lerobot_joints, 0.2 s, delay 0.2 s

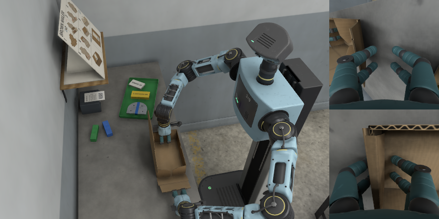R joints 53 35 -73 99 59 -92 -30, 445 -135 18, 0 -6 -100, 2 100 -6, 24, tips 19 -21 131, 19 19 130, -19 19 130, -19 -21 131. L joints 69 66 -96 91 128 -54 -89, 451 229 47, -1 -67 -74, 2 74 -67, 27, tips 19 22 131, 19 -21 131, -19 -21 131, -19 21 131. Torso joints 727. Base. Camera 624 830 1249, -13 -69 -72, -98 20 -1
{"right_j1.pos": 53.4, "right_j2.pos": 35.2, "right_j3.pos": -73.0, "right_j4.pos": 98.6, "right_j5.pos": 58.5, "right_j6.pos": -91.7, "right_j7.pos": -29.7, "right_grip.pos": 22, "right_thumb_x.pos": 18.8, "right_thumb_y.pos": -20.8, "right_thumb_z.pos": 130.8, "right_index_x.pos": 18.6, "right_index_y.pos": 19.5, "right_index_z.pos": 130.4, "right_middle_x.pos": -18.6, "right_middle_y.pos": 19.0, "right_middle_z.pos": 130.4, "right_ring_x.pos": -18.6, "right_ring_y.pos": -20.6, "right_ring_z.pos": 130.9, "left_j1.pos": 68.8, "left_j2.pos": 66.5, "left_j3.pos": -95.8, "left_j4.pos": 91.2, "left_j5.pos": 127.8, "left_j6.pos": -54.1, "left_j7.pos": -89.0, "left_grip.pos": 24, "left_thumb_x.pos": 18.5, "left_thumb_y.pos": 22.1, "left_thumb_z.pos": 131.0, "left_index_x.pos": 18.6, "left_index_y.pos": -20.8, "left_index_z.pos": 130.9, "left_middle_x.pos": -18.6, "left_middle_y.pos": -21.2, "left_middle_z.pos": 131.1, "left_ring_x.pos": -18.6, "left_ring_y.pos": 21.3, "left_ring_z.pos": 131.4, "t1.pos": 726.6, "forward.pos": 0.0, "left.pos": 0.0, "turn_left.pos": 0.0}

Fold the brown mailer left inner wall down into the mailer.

{"right_j1.pos": 53.2, "right_j2.pos": 34.9, "right_j3.pos": -73.5, "right_j4.pos": 97.9, "right_j5.pos": 58.0, "right_j6.pos": -91.6, "right_j7.pos": -29.8, "right_grip.pos": 26, "right_thumb_x.pos": 19.0, "right_thumb_y.pos": -20.4, "right_thumb_z.pos": 130.8, "right_index_x.pos": 18.6, "right_index_y.pos": 24.6, "right_index_z.pos": 132.4, "right_middle_x.pos": -18.6, "right_middle_y.pos": 25.6, "right_middle_z.pos": 132.4, "right_ring_x.pos": -18.6, "right_ring_y.pos": -20.3, "right_ring_z.pos": 131.1, "left_j1.pos": 78.8, "left_j2.pos": 65.9, "left_j3.pos": -97.7, "left_j4.pos": 101.2, "left_j5.pos": 118.0, "left_j6.pos": -55.6, "left_j7.pos": -70.6, "left_grip.pos": 36, "left_thumb_x.pos": 18.5, "left_thumb_y.pos": 28.2, "left_thumb_z.pos": 130.8, "left_index_x.pos": 18.6, "left_index_y.pos": -28.6, "left_index_z.pos": 130.6, "left_middle_x.pos": -18.6, "left_middle_y.pos": -28.3, "left_middle_z.pos": 130.8, "left_ring_x.pos": -18.6, "left_ring_y.pos": 28.4, "left_ring_z.pos": 131.2, "t1.pos": 725.8, "forward.pos": 0.0, "left.pos": -0.1, "turn_left.pos": 0.0}
